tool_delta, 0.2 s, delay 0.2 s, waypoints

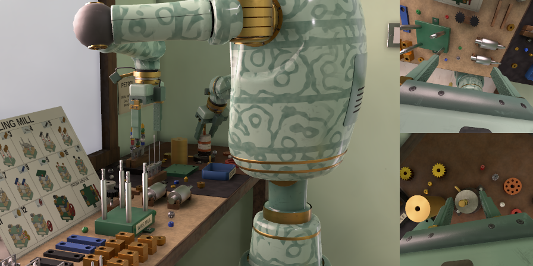R 19 395 2042, -29 87 40, 81 0 59, 54. L -134 270 1459, -1 100 0, 35 1 93, 110. Base. Camera 491, 0 19 98, 100 -1 0

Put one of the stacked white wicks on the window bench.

R504500493500500500486 L500500500499499500500 B500501500
